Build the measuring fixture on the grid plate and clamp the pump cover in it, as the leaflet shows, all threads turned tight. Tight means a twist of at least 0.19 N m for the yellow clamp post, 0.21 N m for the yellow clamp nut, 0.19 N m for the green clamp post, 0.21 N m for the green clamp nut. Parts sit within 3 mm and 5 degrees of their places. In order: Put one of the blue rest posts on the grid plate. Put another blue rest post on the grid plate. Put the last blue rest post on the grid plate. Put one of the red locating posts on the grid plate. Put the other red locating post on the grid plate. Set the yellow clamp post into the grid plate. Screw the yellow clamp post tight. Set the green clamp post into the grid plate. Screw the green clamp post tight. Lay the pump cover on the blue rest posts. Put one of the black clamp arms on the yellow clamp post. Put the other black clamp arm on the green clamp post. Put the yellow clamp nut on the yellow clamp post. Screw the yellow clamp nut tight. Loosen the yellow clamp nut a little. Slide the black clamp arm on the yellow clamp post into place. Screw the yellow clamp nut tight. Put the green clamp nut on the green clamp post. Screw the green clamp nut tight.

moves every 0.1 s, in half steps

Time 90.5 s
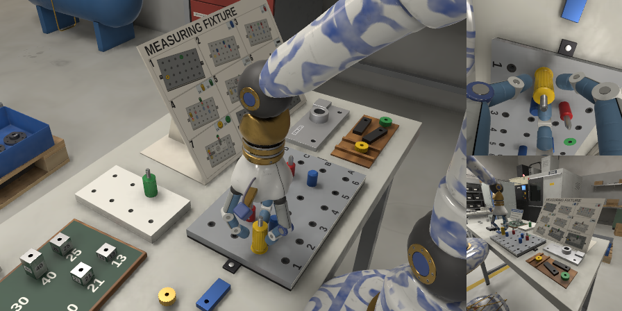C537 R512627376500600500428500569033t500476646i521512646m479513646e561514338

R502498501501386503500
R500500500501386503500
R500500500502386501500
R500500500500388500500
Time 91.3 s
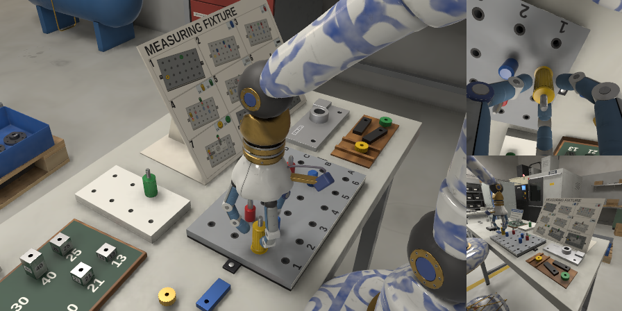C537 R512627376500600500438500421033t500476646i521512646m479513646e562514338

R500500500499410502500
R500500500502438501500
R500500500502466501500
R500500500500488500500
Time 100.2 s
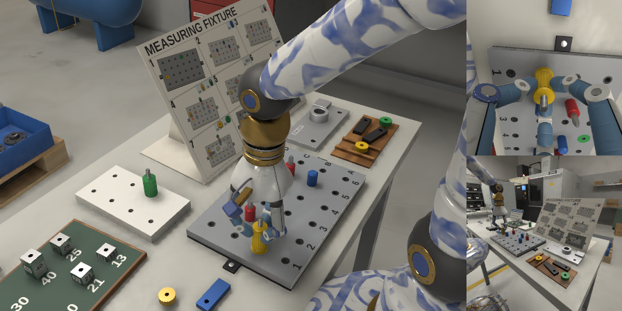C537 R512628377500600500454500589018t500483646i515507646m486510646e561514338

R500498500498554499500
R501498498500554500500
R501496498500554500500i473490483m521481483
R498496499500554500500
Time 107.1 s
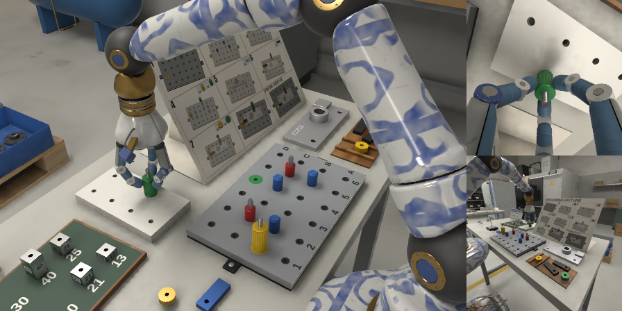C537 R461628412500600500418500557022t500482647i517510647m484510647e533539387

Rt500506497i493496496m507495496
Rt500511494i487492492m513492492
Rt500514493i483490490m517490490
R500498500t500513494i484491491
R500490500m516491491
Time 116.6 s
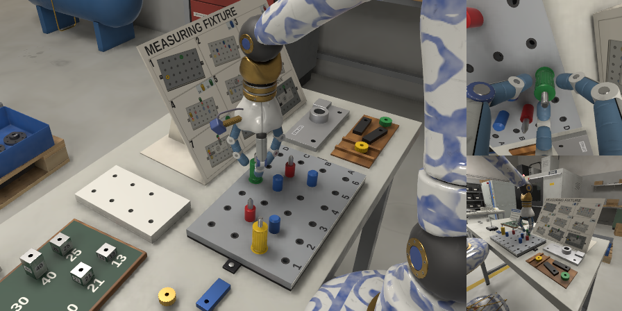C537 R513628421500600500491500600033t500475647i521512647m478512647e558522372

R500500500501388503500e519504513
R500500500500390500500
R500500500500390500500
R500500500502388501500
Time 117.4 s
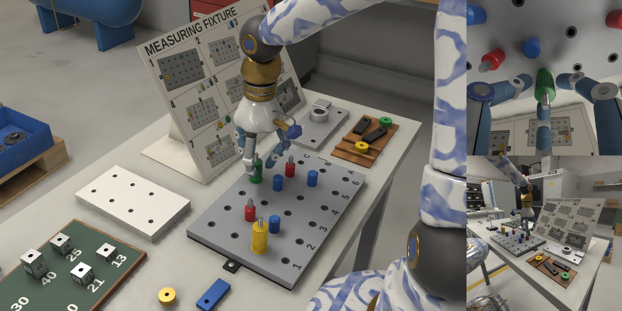C537 R513628422500600500403500474033t500475647i521512647m478512647e566524378

R500500500501388503500e528512523
R500500500501388503500
R500500500501390503500
R499500497502390501500e532522529
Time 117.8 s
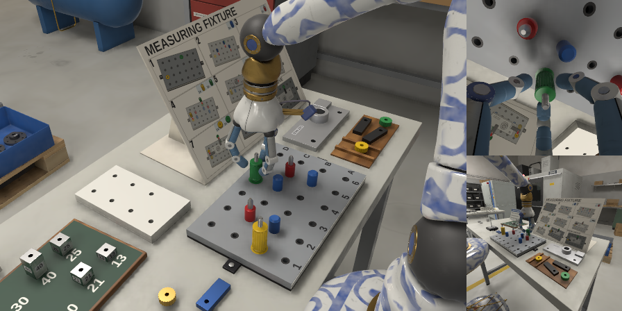C537 R513628422500600500445500417033t500475647i521512647m478512647e572527383

R500500500502390501500
R502500501500390500500
R500500500499390502500
R500500500501402503500
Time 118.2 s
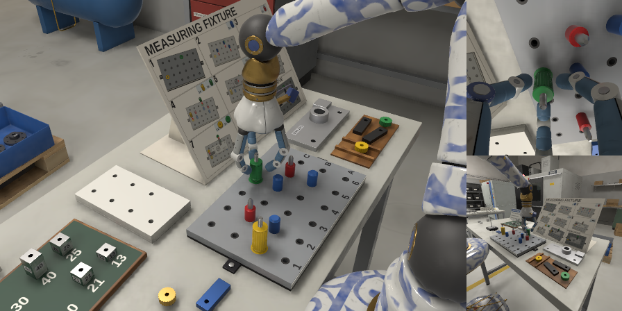C537 R512628422500600500532500405033t500475647i521512647m478512647e579533390

R500500500502426501500
R501500498502454501500
R500500500
hold
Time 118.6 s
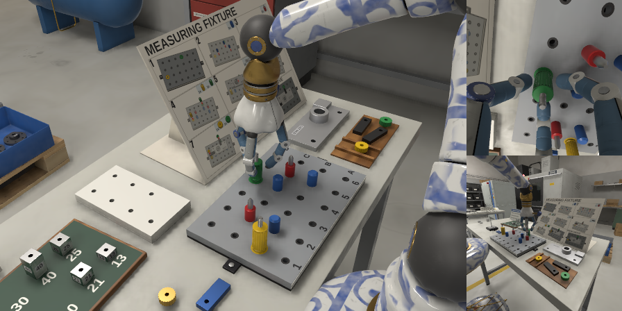C537 R513628422500600501565500424033t500475647i521512647m478512647e582536392

hold
Rt500501500i499499500
R500500500498504499500t500506500i495497500m504498500
R500500500498508499500
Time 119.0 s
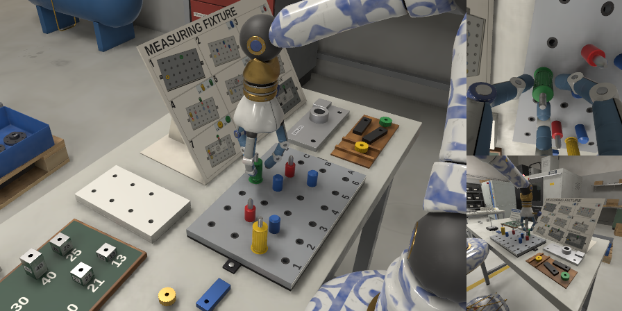C537 R513628422500600500563500422028t500479647i519511647m480511647e582536392

R500500500500520500500t500506500i495497500m505498500
R500498500500534500500t500501500i495497500m505498500
R500498500501554498500i495497499m505498500
R500500500499574497500t500502499i498499499m501500500
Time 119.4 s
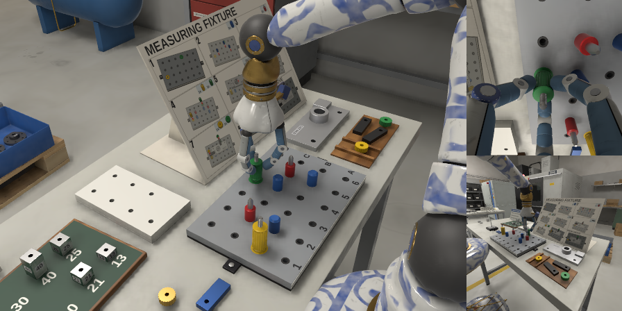C537 R513628422500600500536500407022t500480647i516508647m484511647e580534390

R500500500500592500500t500511495i489495494m510493494e477478476
R500500500500604500500t500519491i479490487m519487487
R500500500499608497500t500523487i472487481m525482481
R500498500499608497500t500522488i473487482
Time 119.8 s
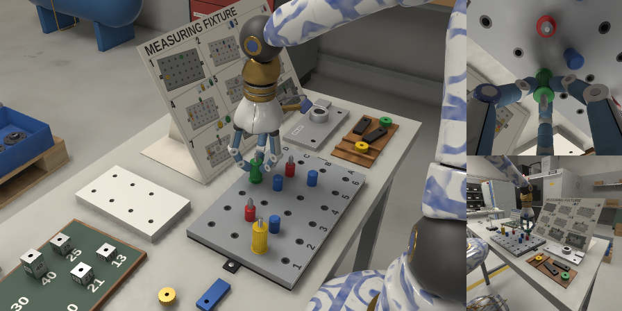C537 R513628421500600500462500407018t500483646i514507646m485511646e574529384

R500498500498610499500t500521489
R499498502500610500500m524481482
R499498502499610497500i473488482
R499498502499610497500e478490484
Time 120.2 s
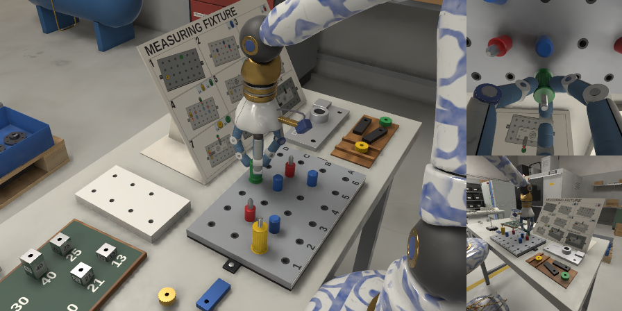C537 R512628421500600500407500464018t500483646i514507646m485511646e567525379

R499498502499610497500
R501500503498610499500
R501500503500610500500
R501500503501608498500i473489482m523480482
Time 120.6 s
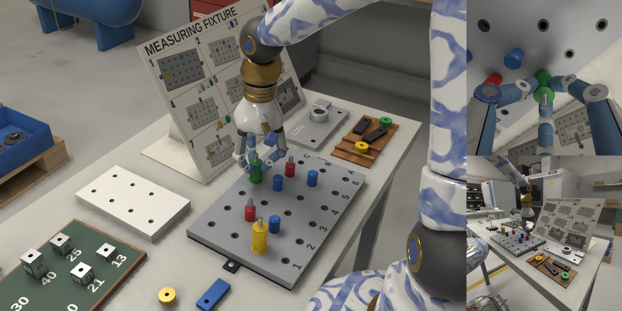C537 R512628421499600500409499542018t500483646i515507646m485511646e563523375

R503500503499608497500
R503500503498610499500e488498493
R503500503498612499500
R505500504499610497500i472490483m523480483
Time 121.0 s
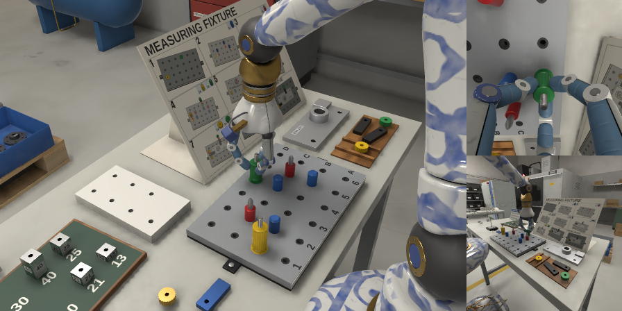C537 R512628421499600500458500591018t500483646i515507646m485510646e559522373

R504500501499610497500
R506500502499610497500
R506500502499610497500m522479483
R506500500501610498500e494498493
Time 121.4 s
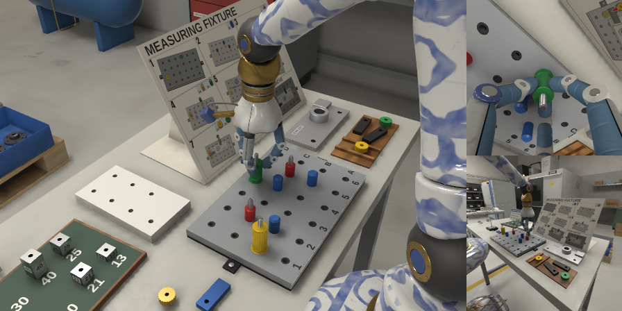C537 R512628422500600500546500589018t500483646i514507646m484510646e555521370

R506500500501608498500
R505500498499610497500
R505502498499610497500i473491483m523481482
R505502498499610497500
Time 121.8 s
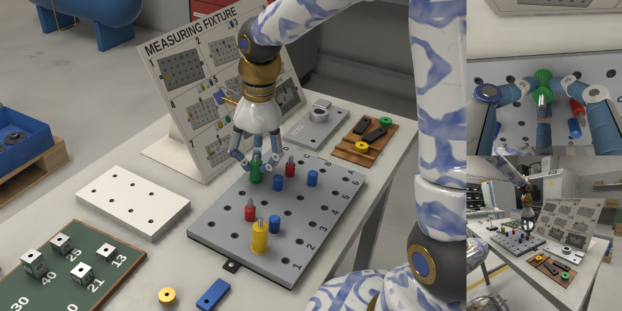C537 R512628422500600500596500528018t500483647i513507646m483509646e553521369

R503500497501610498500
R503500497501606498500
R503502497498586499500
R501502496498564499500i476490484m525481482
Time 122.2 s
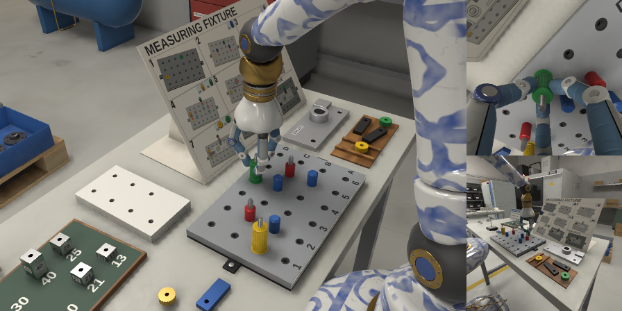C537 R513628422499600500591501460018t500483646i511508646m482508646e551521367

R501500496499534497500
hold
Ri477488484m527483481
hold
R500500496500498500500t500516492i483490489m521487487
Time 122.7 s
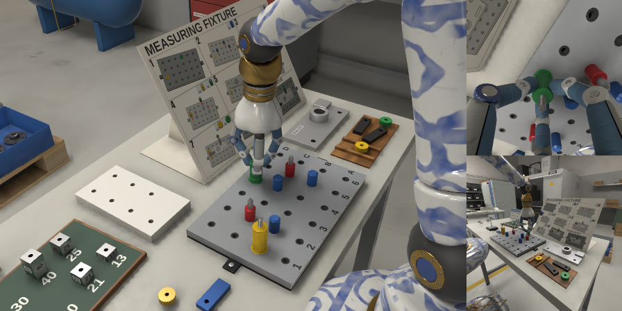C537 R513628422500600500587500451018t500483646i511509646m482507646e550521367

R500500496500494500500t500506498i494497497m508495497
R500500496500486500500t500499500i500501500m499500500e507502505
R499502497498470499500t500499500i501501500
R501502498498450499500t500498500m498501500
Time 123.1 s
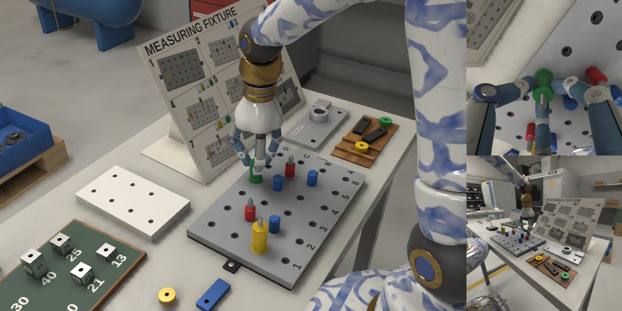C537 R512628422500600500592500460022t500481647i513510647m481508647e552521367

R501502498500424500500t500498499i501500499m498501500
R501500498500404500500t500495499i506502499m496503500
R501500498500396500500t500495499i508502500m498503500
R500500500499394502500t500497500i508502500m500503500
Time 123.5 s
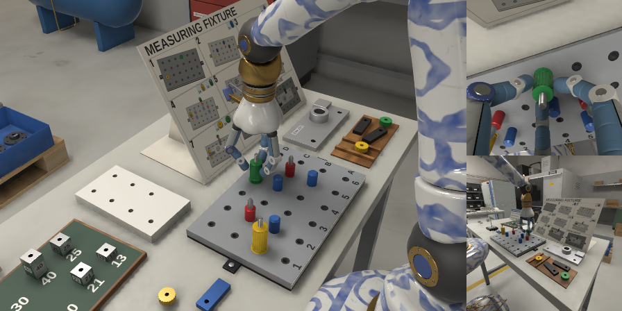C537 R512628421500600500597500523031t500476646i518512646m478510647e553521368

R500500500499394502500i504500501
R500500500499392502500
R500500500502394501500e517502511
R500498500502394501500i499500500
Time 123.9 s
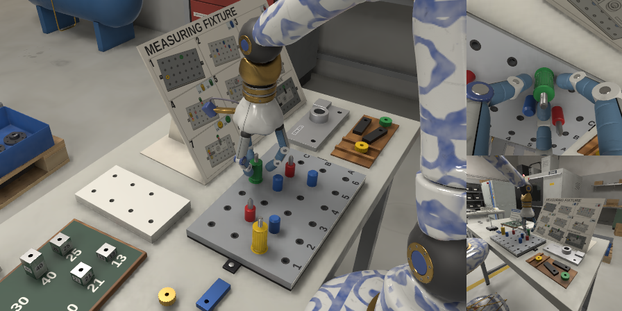C537 R512628421500600500553500585034t500475646i522512647m478512647e556521370

R502498501499394502500
R500500500499394502500
R500500500499392502500
R500500500500394500500
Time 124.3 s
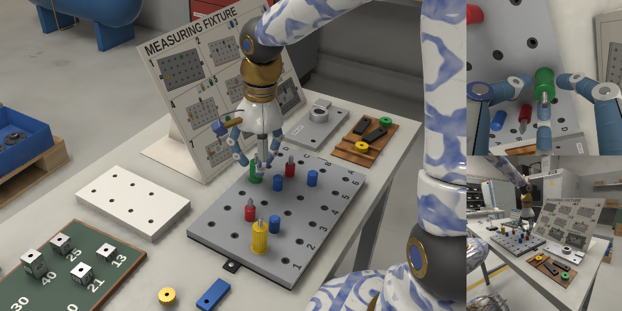C537 R513628421500600500477500597034t500475646i521513647m478512647e558522372

R500500500502394501500
R500500500501394503500
R500498500499394502500e520506516
R500498500500392500500
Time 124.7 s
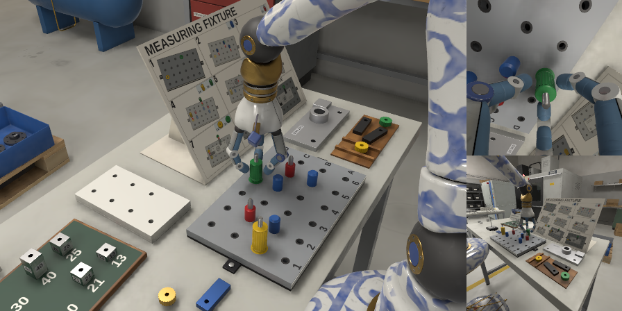C537 R513628421500600500421500561034t500475646i521513647m478512647e562523374

R500500500502392501500
R500500500501394503500
R500500500499394502500e525510520
R500500500500394500500
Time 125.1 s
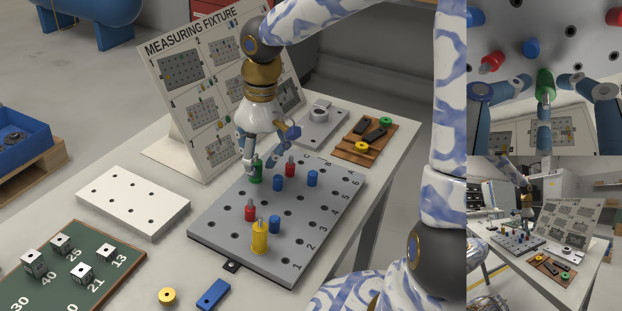C537 R513628421500600500403500477034t500475646i521513647m478512647e566524378

R500498500502394501500
R500498500501394503500e528512523
R500500500501394503500
R500500500501394503500
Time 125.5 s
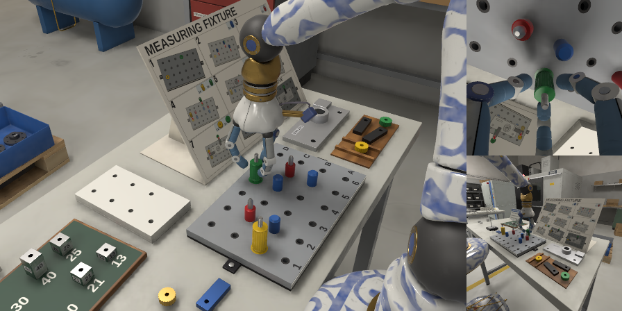C537 R513628422500600500448500415034t500475646i521513647m478512647e572527382

R501500498502394501500
R500500500502394501500e533526531
R500500500500394500500
R500500500499398502500
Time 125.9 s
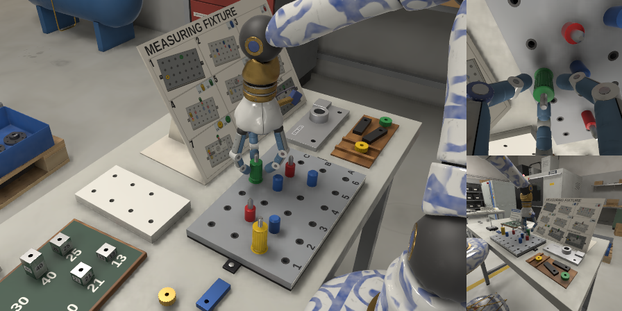C537 R513628422501600500523500403034t500475646i521513647m478512647e578532389

R500500500501414503500
R500500500501438503500
R501500498500466500500
hold
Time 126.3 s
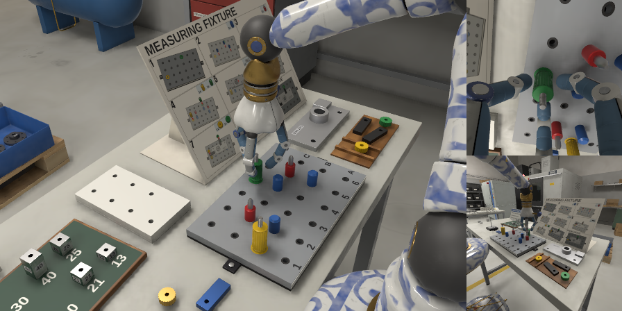C537 R513628422500600500565500424034t500475646i521513647m478512647e582536393

hold
R500500500500504500500t500502500i498498500m503499500
R500500500500510500500t500505500i496497500m505498500
R498500499500520500500i496497500
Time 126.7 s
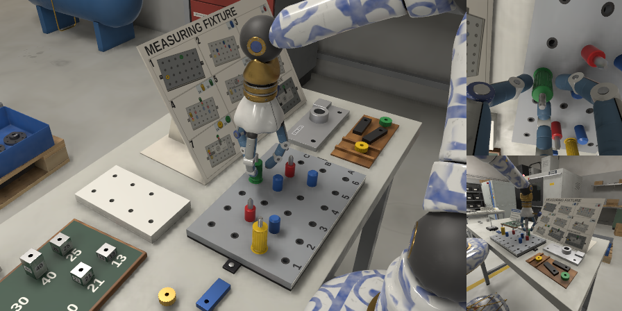C537 R513628422500600500563500422029t500477646i520511647m481511647e582536392

R498500499500534500500t500505500i495497500m505497500
R500498500500554500500t500505500i495497500m504497500
R502500501498574499500t500499500i495497500m505497500
R502500501499594497500t500501499i498499499m502498499
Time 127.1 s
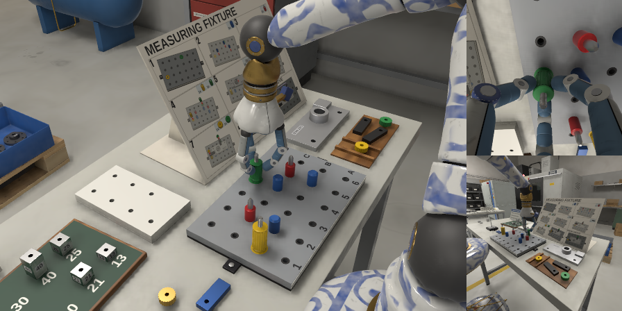C537 R512628421500600500530500404022t500480647i516509647m484510648e579532389

R499500502499606497500t500510496i489494494m512493494
R499500502499612497500t500518491i480490487m521486486e470478472
R499500502499612497500t500522488i474487482m527482480
R500500500501612498500t500520489
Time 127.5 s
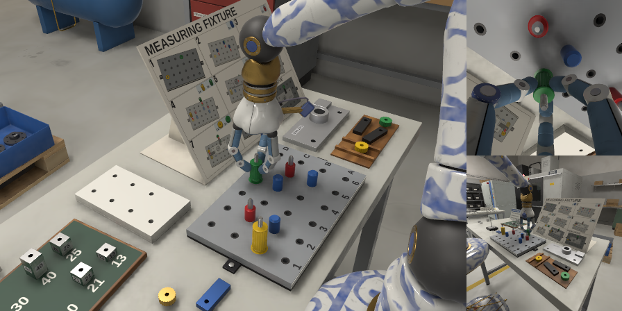C537 R513629421500600499452500412018t500483646i515507646m486511647e572527383

R500498500501614498500m525480481
R501498503498614499500i474489483m524480481e477488481
R501498503498612499500
R501498503499612497500
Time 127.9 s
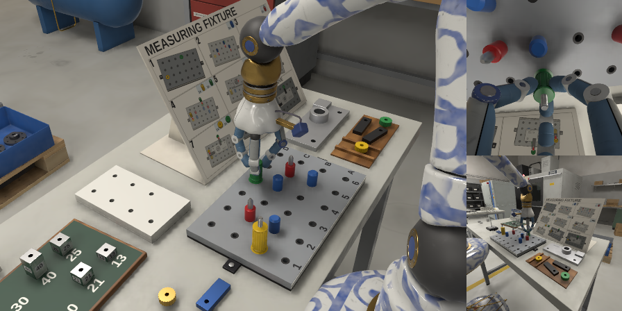C537 R512628421500600500403500476018t500483645i515507646m486511646e566524378

R501500503499612497500t500519490i473489483m523479482
R501500503499614497500
R503500503499614497500e485494488
R504500501499612497500
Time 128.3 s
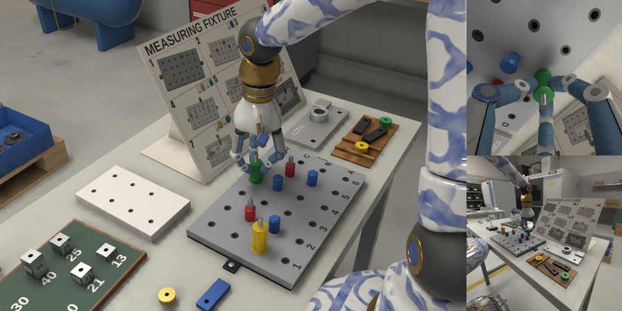C537 R512628421500600500417500556018t500483646i515507646m486511646e561523374

R504500501499612497500i473490483m523478481
R504500501499614497500
R504500501501614498500
R504500501501612498500
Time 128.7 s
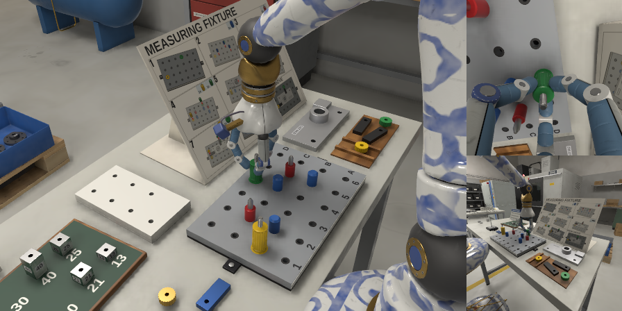C537 R512628422500600500476500597018t500482646i515507646m486510646e557522372

R504500500498612499500i473491483m522478482e494498493
R504500500498612499500
R504500500499614497500
R505500498499614497500
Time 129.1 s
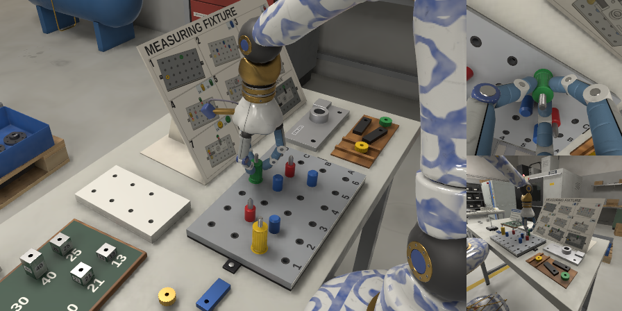C537 R512628422500600500563500578018t500482646i514507646m485510646e555521370

R505500498499614497500
R503500497501612498500
R503502497501614498500i474492484m523479481
R503502497498614499500e493500495
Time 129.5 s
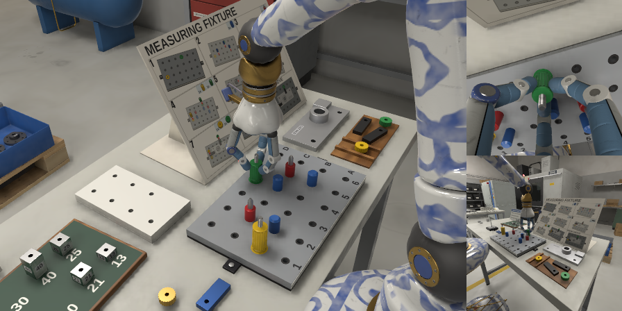C537 R512628422500600501600500505018t500482646i513507646m484509647e552521368

R501500498498608499500
R501500498499588497500
R499500497501564498500i478489485m527482481
R499500497501534498500
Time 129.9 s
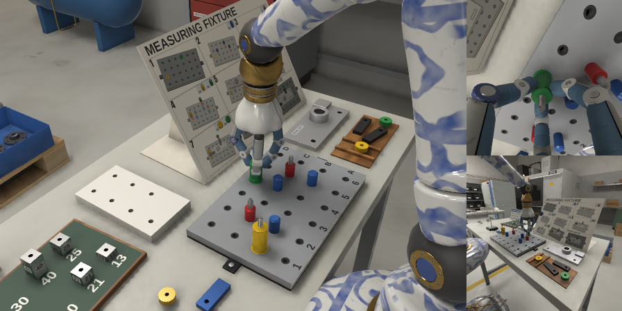C537 R513628422500600500582500443018t500482646i510510645m482506647e550521367

Ri480487486m528483481
hold
R499500497500500500500
Ri480487486m529484481
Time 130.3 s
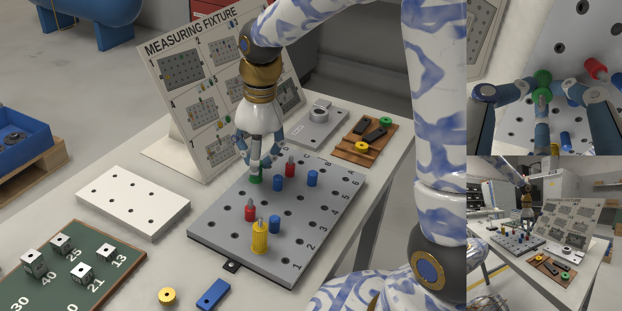C537 R513628422500600500579500439018t500482646i510509645m482507647e550521366

hold
R499500497498496499500t500515493i485489490m522488487
R499500497498492499500t500505498i494496497m508495497
R499500497500486500500t500499500i500501500m499500500
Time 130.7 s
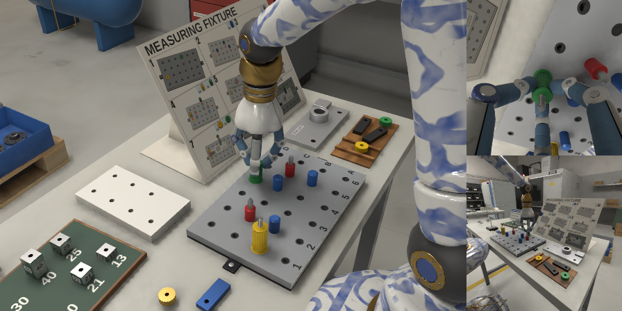C537 R513628422500600500580500441020t500481646i511510646m482507647e550521367

R499502497500470500500t500499500i501501500m499500500
R499502497500450500500t500498500m498501500
R500502500500424500500t500498499i501500499
R500500500500402500500t500496500i506502500m497503500
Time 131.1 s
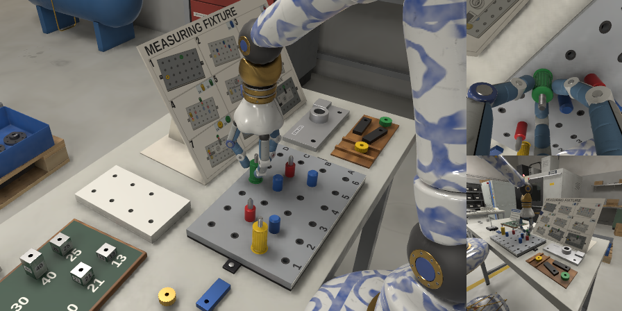C537 R513629422500600500598500480025t500478646i513512646m480508647e551521367

R500500500500392500500t500495500i508502500m498503500e516502510
R500500500499390502500t500497500i508501500m499503499
R500500500499390502500t500499500i504500500
R498498499499390502500t500501500
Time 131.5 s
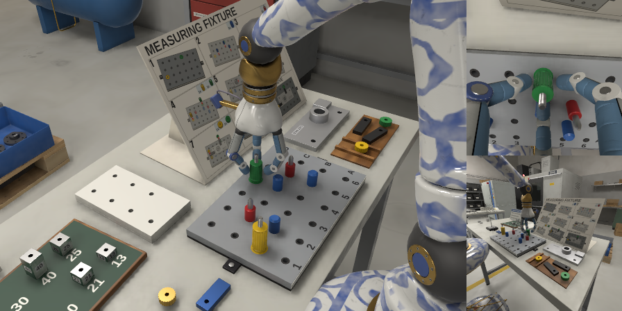C537 R512629422500600500582500558033t500475646i521513646m478511646e554522369

R500498500499390502500m500501500
R502500501501392503500
R500500500501390503500
R500498500500390500500e517502513
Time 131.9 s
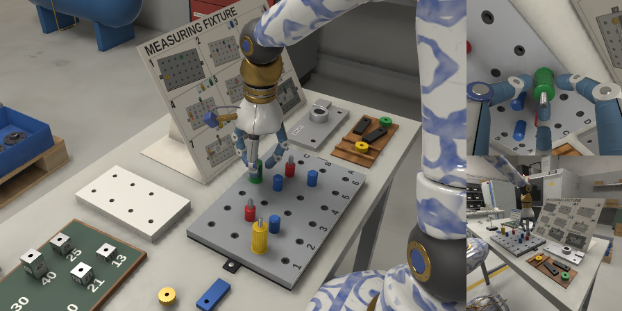C537 R512629422500600500515500599033t500476646i521513646m478512646e556522370

R500498500500390500500
R500500500501390503500
R498500499501390503500
R500500500500390500500
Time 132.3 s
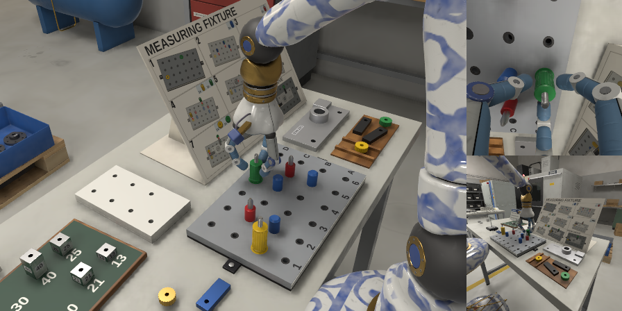C537 R512628422499600500447500585033t500476646i521513646m478512646e559522373

R500500500500390500500
R500500500501390503500e522506516
R500500500501392503500
R500500500500390500500
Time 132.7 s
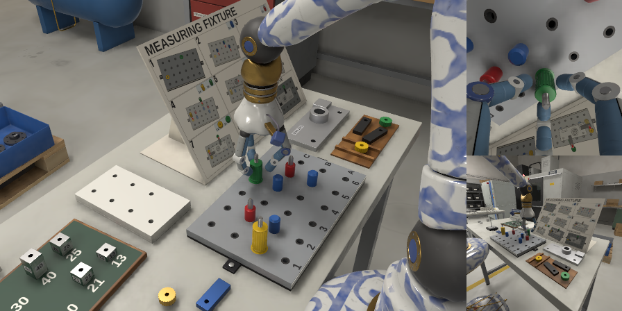C537 R512629422500600500401500511033t500476646i521513646m479512646e563523376

R500498500500390500500
R500498500501392503500
R500498500501390503500e528512521
R501500498502390501500
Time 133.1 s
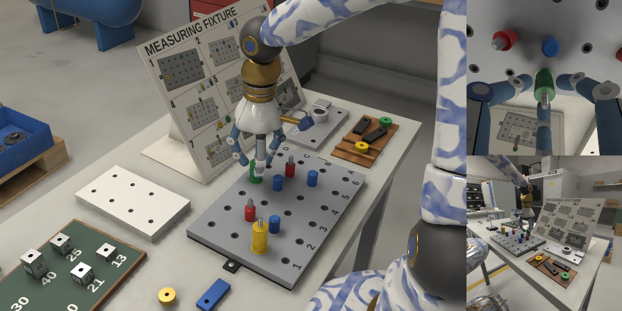C537 R512628422500600500424500435033t500476646i521513646m479512646e568525380

R502500501502390501500
R500500500501392503500
R500500500499392502500e533524531
R500500500502390501500
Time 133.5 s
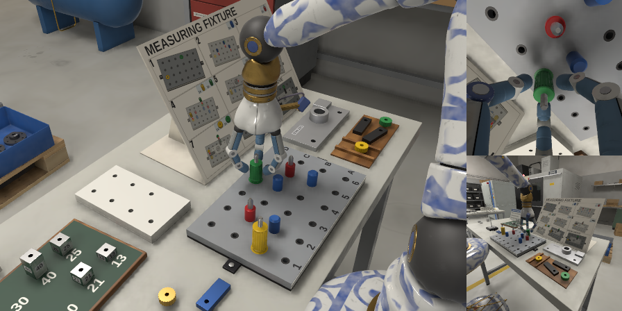C537 R513629422500600500494500400033t500476646i521513646m479512646e574529385

R500500500502390501500
R501500498501394503500
R500500500499414502500
R500500500500438500500
